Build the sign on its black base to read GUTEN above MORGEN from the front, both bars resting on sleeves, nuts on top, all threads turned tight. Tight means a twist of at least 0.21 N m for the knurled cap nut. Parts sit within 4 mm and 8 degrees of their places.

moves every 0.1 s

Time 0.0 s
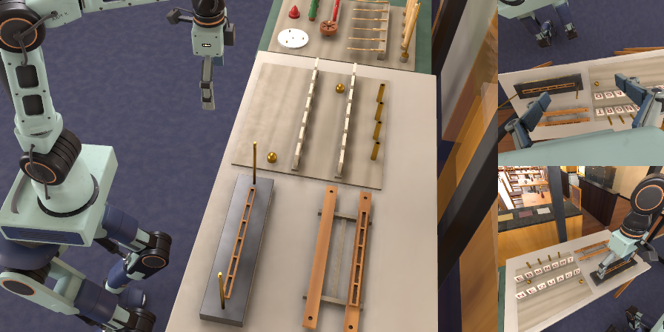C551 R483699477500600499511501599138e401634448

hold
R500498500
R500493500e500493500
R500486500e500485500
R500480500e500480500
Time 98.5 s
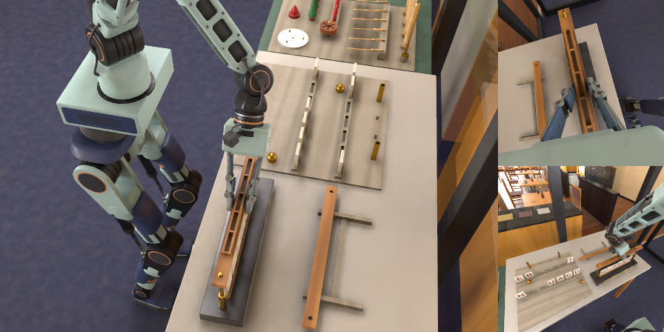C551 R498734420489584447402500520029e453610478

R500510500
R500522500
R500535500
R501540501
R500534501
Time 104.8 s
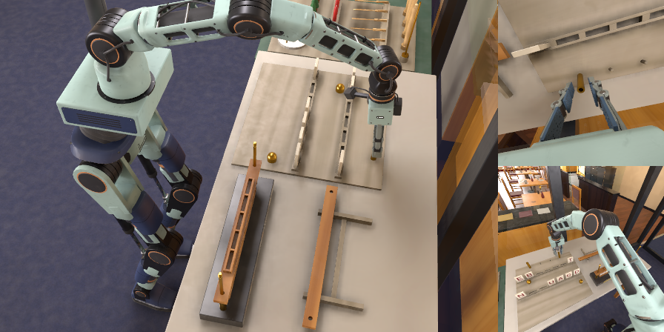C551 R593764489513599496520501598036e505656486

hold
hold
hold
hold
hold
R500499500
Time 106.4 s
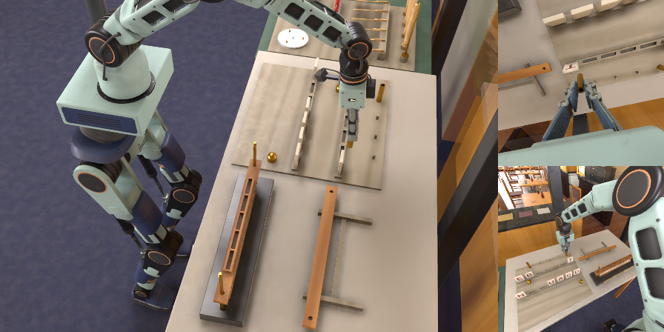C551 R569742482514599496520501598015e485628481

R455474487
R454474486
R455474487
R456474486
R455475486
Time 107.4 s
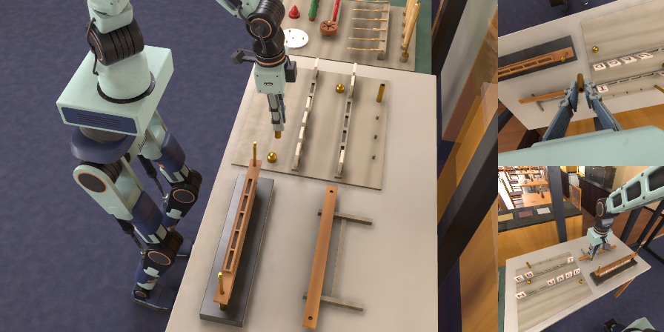C551 R519717467513599496520501598015e440602494

R465495488
R476501491
R487502495
hold
R500499500500500500500
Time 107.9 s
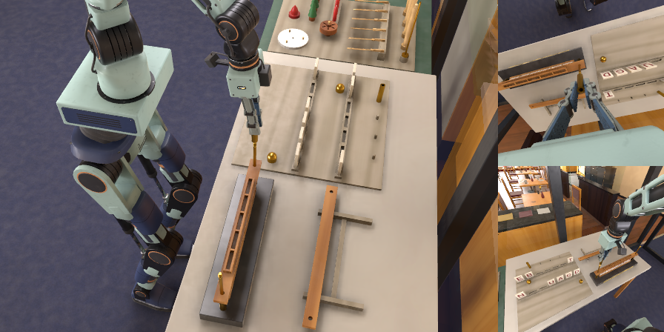C551 R507716463513599497520501598015e434600501

hold
hold
R500504500
R500507500
R500508500
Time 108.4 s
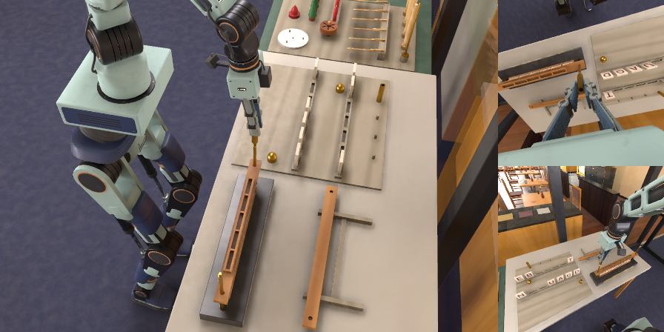C551 R507717463513599497520501598015e434600500

R500507500
hold
R500501500
hold
hold
R500511500
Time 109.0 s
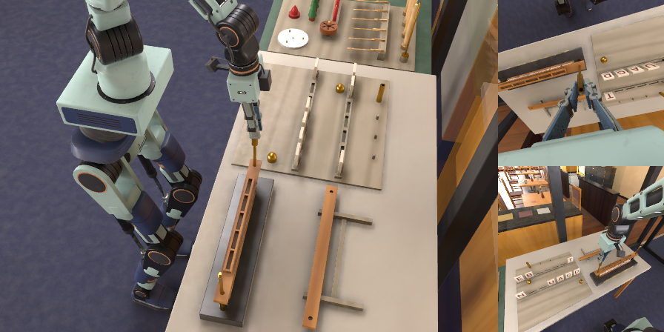C551 R507719463513599497520501598015e435600499

R500523500
R500537500
R500544500
R500537500e517510472
R500523501e510507482
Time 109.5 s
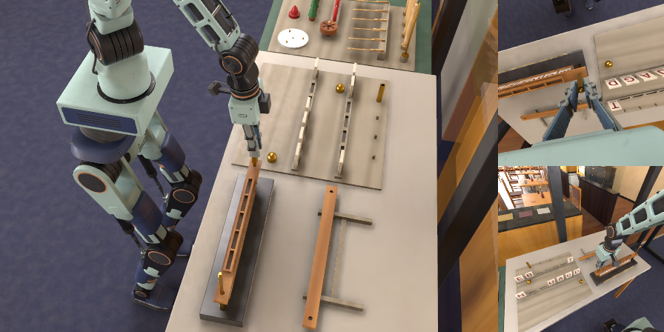C551 R508738463513599497520500598015e443604486

R499510500e505504492
Re502501499
R500500500
hold
R500501500500500500521
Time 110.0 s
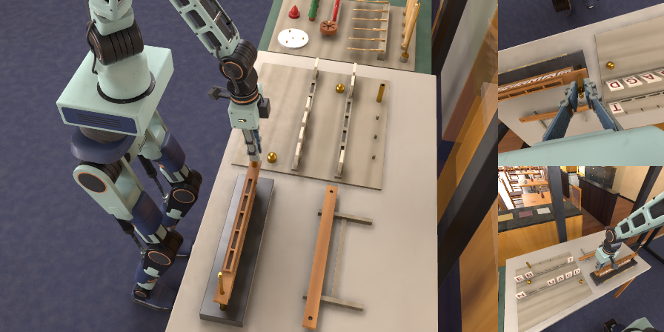C551 R507740463513599497520501598015e445605484

hold
hold
hold
hold
hold
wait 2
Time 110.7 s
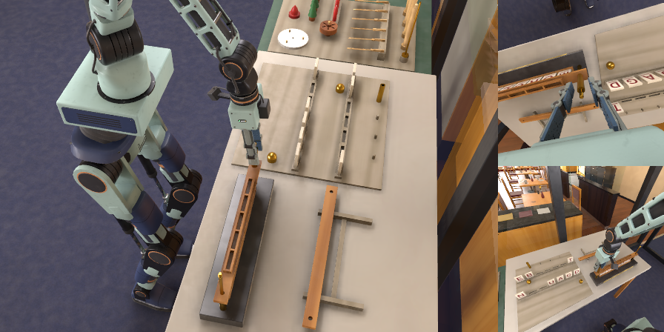C551 R507740463513599497520501598036e445605484

R500491500
R501481500
R504469500
R510463501
R523469505500500499500
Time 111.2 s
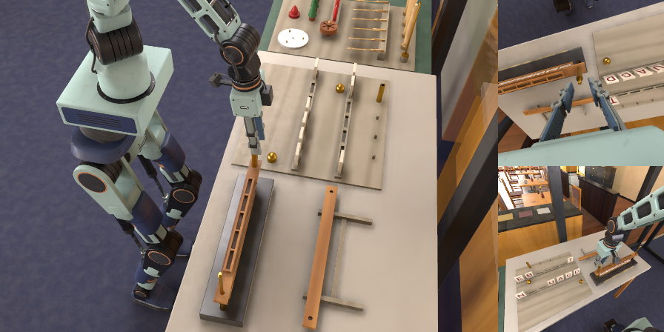C551 R509728463513599496520501598036e439602492

R536480510
R544493517500500498500
R545504525500500497500
R544509531500500497500
R543511534499500497500
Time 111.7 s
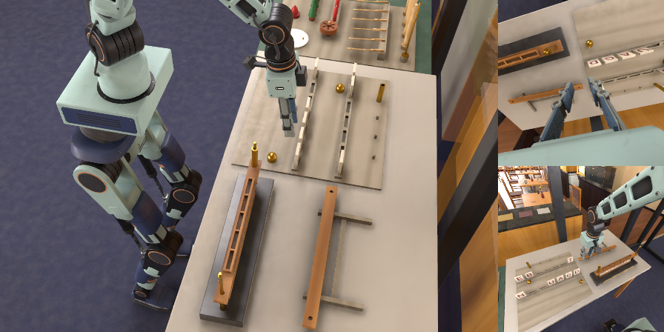C551 R529724472516599496520501598036e450605488

R541512535499500496500
R538512536500500496500
R536512537500500496500
R537513539499500496500e531514506
R536512540e530515509
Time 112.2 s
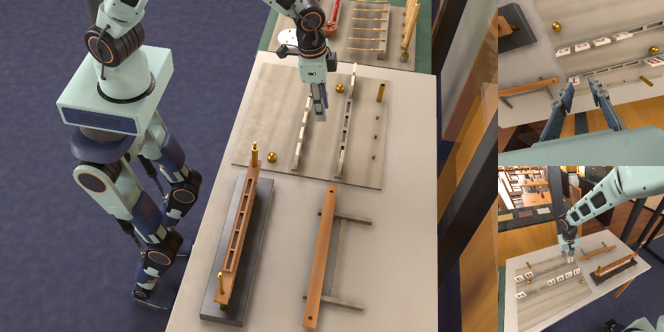C551 R553732493522597494520501598036e467612489

R535512540500500497500
R534512540500500496500
R534512540500500496500
R535512540499500496500
R535512540499500496500
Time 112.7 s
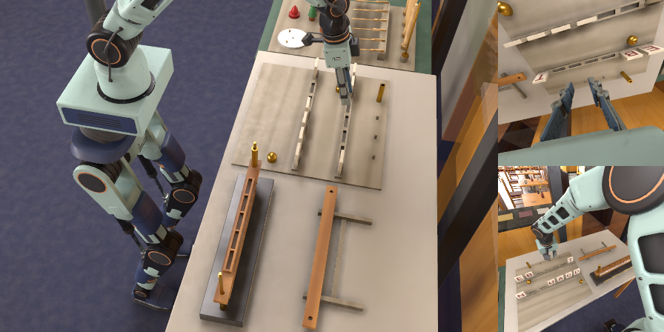C551 R572738514527596493521501598036e484622499

R534513540500500496500
R534514538500500496500
R535516539e526530523
R535517538499499497500e525533523
R533520536e523536524
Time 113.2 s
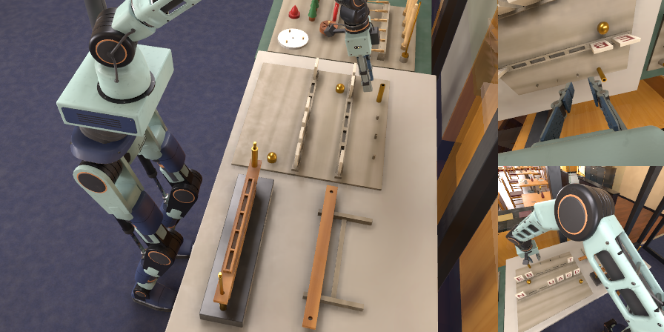C551 R592746536532595493520501598036e499638512

R530522532500500497500e521537523
R524520525
R517515517
R508507508
hold
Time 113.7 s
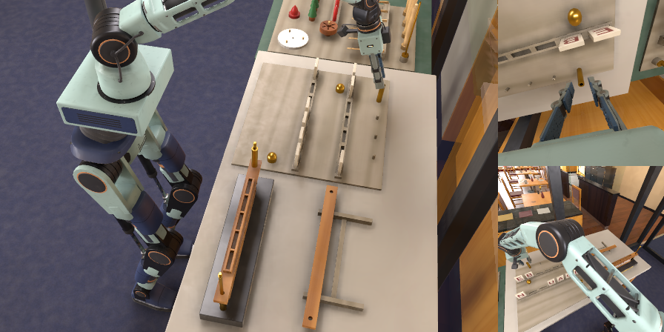C551 R603755548533594492520501598036e507654520

hold
R500500499
hold
hold
R506501499
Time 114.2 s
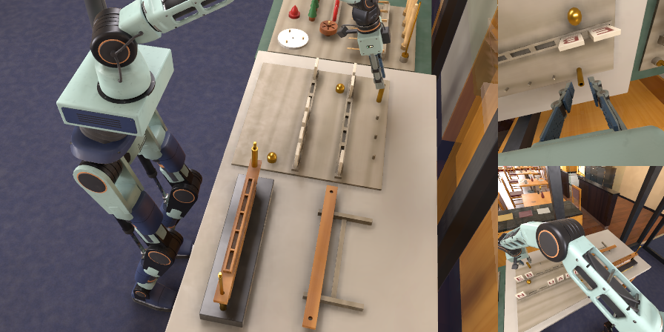C551 R603755548534594493520500598036e506653520

R511504498
R509512498
R504519499499500500500
R501519500
R501516500
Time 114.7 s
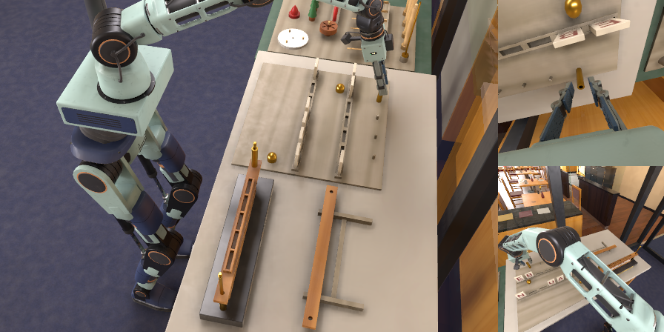C551 R606761547534594492520501598036e509660522

R500509500
R500503500
hold
hold
R500500500500500500464
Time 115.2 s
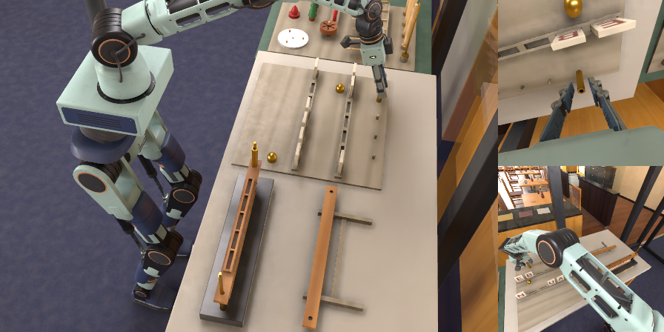C551 R606764547534594492520501598036e509662522

hold
hold
hold
hold
hold
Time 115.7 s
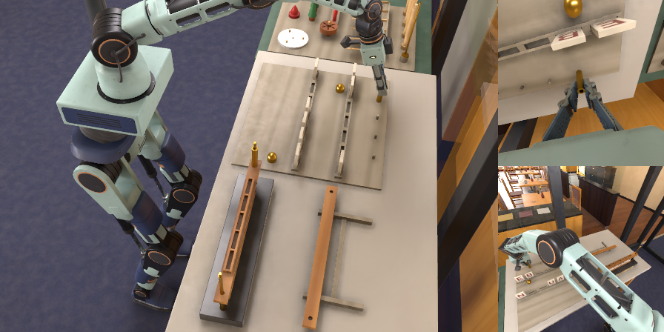C551 R606764547534594492520501598015e509662522

R500498500
R500490500
R499481498
R492476487
R483478475
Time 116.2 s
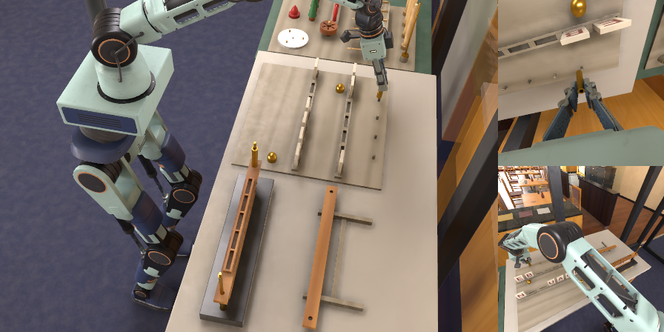C551 R604756544534594492520501598015e508656520

R476481463
R472486456
R470488453e480465468
R469489452
R469489453
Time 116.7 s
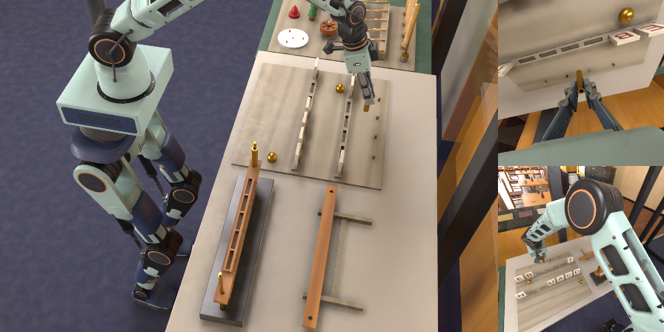C551 R588749519535593492520501598015e497635505

R469489453500500501500
R469489453
R469489453
R470489454
R470489454
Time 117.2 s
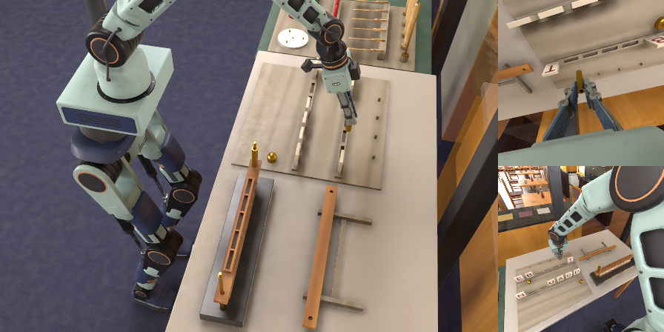C551 R571743494534594492520501598015e482622492

R469490453
R469490453
R469489453
R469489453
R469489453e468493475
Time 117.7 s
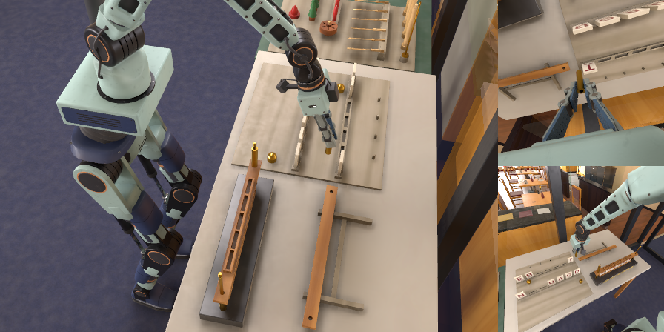C551 R553737469534594492520501598015e466615480

R468490453
R469489453
R470489454
R469489454
R469490454
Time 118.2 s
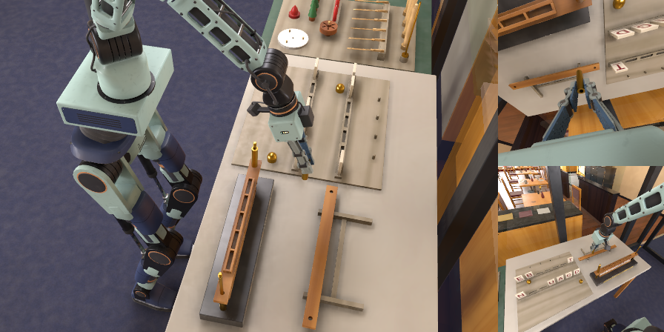C551 R536732444533594492520501598015e448612470

R470490454
R469489453
R469489454
R469489454
R469489454
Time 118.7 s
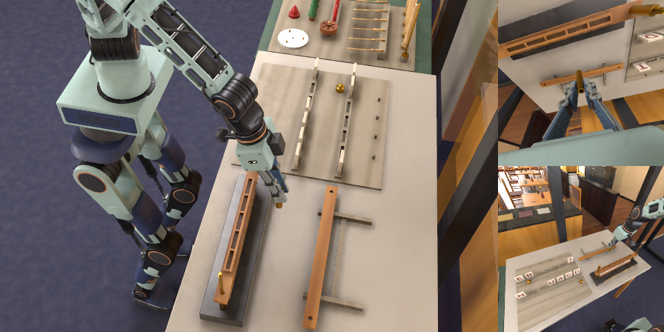C551 R520727422533594492520501598015e434612463

R469489453
R469489453e477509484
R470489453
R469489453
R469489453
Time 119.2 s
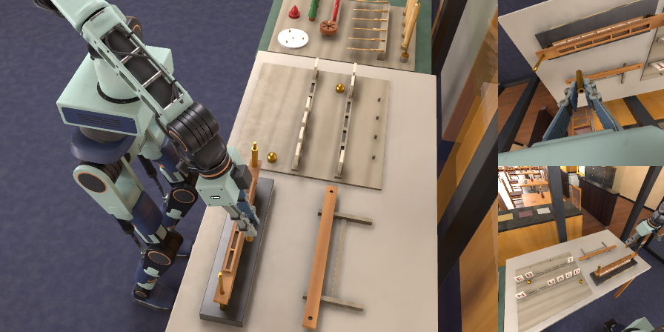C551 R501720394532594493520501598015e422617455

R469490454
R471491457
R476494465
R482497474
R491499486
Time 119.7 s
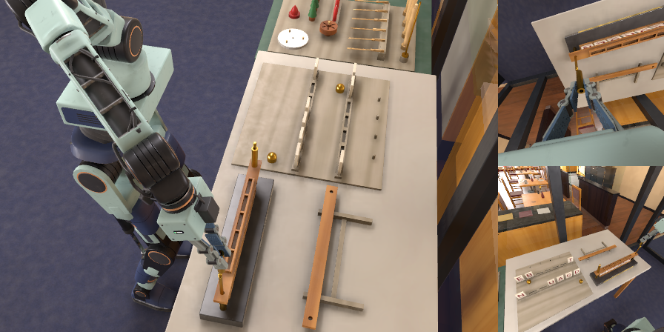C551 R489716376533594493520500598015e416624448

hold
hold
hold
R500502500
R500503500
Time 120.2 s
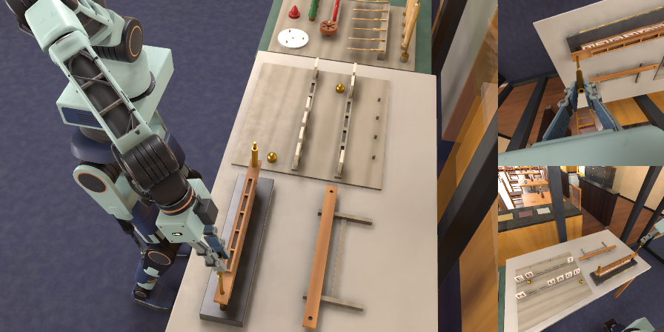C551 R489717376532594493520501598015e416624447

R500503500
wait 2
R500499500
hold
R500500500
R500501500
R500504500
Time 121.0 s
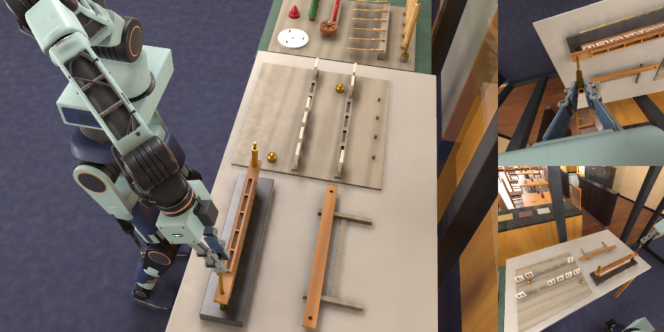C551 R489717376532594493520501598015e416624447

R500506500
hold
hold
R500500501
hold
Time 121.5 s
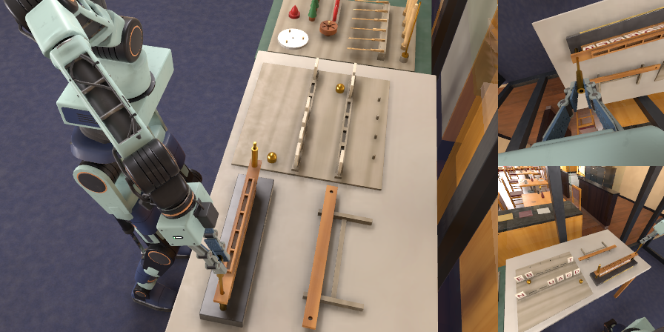C551 R489719376532594493520501598015e416625447

R500502500
R500511500
R500523500
R500537500e498513488
R500544500e498517485
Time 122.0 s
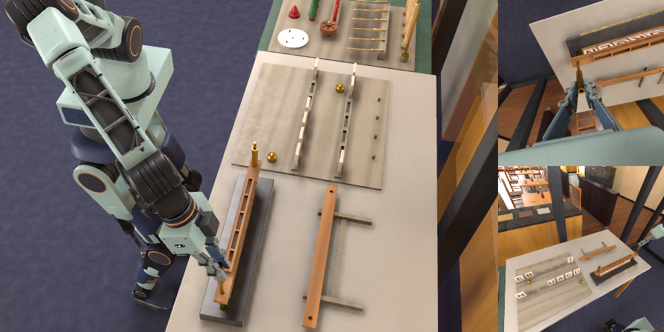C551 R489726376532594493520501598015e416628443

R500537500
R500522500499501500500
R500510500
hold
hold
